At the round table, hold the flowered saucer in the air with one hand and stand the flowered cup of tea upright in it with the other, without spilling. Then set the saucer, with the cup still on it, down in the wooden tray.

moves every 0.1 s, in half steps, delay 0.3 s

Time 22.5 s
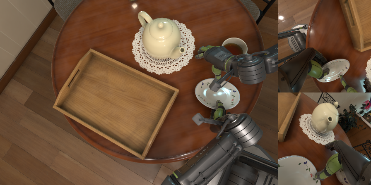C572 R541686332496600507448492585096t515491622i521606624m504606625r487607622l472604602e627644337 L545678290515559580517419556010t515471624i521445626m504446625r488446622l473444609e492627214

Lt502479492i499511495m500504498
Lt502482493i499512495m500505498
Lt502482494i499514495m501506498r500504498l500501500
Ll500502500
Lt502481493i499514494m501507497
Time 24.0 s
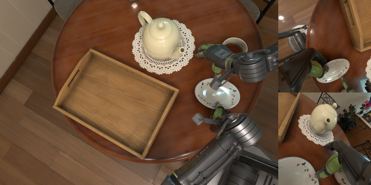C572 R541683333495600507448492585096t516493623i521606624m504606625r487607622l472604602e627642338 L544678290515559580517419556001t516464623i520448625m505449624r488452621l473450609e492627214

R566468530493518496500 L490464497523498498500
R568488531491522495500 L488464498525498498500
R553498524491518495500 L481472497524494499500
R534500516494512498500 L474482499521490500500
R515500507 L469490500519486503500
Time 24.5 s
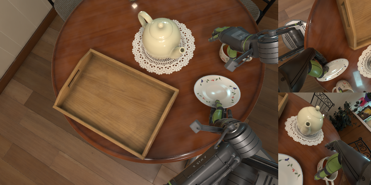C572 R553669340497600504455495589096t515488623i521606624m504606625r487607622l472604602e639623338 L543671291516546587515411544002t516465623i521447625m505449624r488452621l473450609e488627209

L465494502519482506500
L462494502518480507500
L462496502518480507500
L463496500516482506500
L465496502516482506500
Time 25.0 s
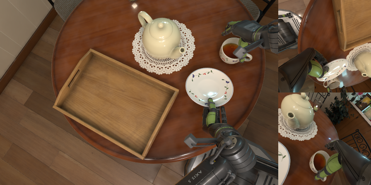C572 R561669344499600500464500593096t515488623i521606624m504606625r487607622l472604602e645609336 L535667291505528596513405528002t516465623i521447625m505449624r488452621l473450609e485630202

L467496501516482506500
L470496501515484504500
L477496499512488505500e502522491
L486498498509492502500e504518495
hold
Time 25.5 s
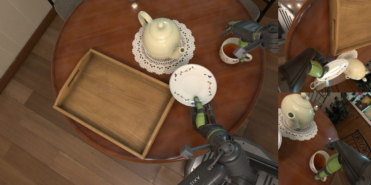C572 R561669344500600500464500593096t515488623i521606624m504606625r487607622l472604602e645609336 L524666293487514598515402516002t516465623i521447625m505449624r488452621l473450609e484634199

hold
hold
hold
Lt500480492
hold
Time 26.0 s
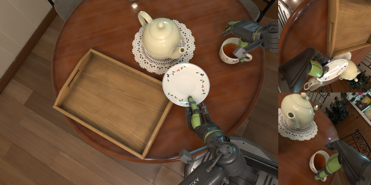C572 R561669344500600500464500593096t515488623i521606624m504606625r487607622l472604602e645609336 L520665293480508598515402511002t516465623i521447625m505449624r488452621l473450609e485637197

hold
hold
hold
hold
hold
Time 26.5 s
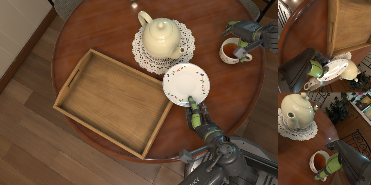C572 R561670344500600500464500593096t515488623i521606624m504606625r487607622l472604602e645609336 L520665293480508598515402511002t516465623i521447625m505449624r488452621l473450609e485637197

hold
hold
hold
hold
hold
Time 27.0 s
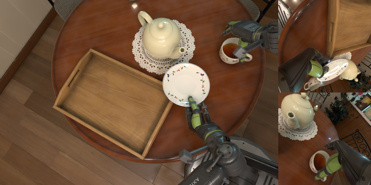C572 R561670344500600500464500593096t515488623i521606624m504606625r487607622l472604602e645609336 L520665293480508598515402511002t516465623i521447625m505449624r488452621l473450609e485637197

hold
hold
hold
hold
hold
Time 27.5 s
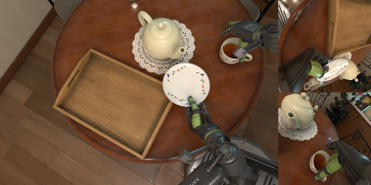C572 R561669344500600500464500593096t515488623i521606624m504606625r487607622l472604602e645609336 L520665293480508598515402511002t516465623i521447625m505449624r488452621l473450609e485637197

hold
hold
hold
hold
hold
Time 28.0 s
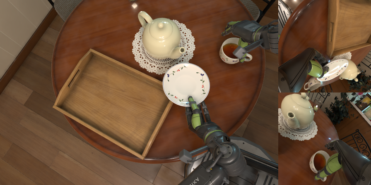C572 R561670344500600500464500593096t515488623i521606624m504606625r487607622l472604602e645609336 L520665293480508598515402511002t516465623i521447625m505449624r488452621l473450609e485637197

Lt499480493m500507497r500500501
hold
hold
Lt500479492m500507496r500502499
hold
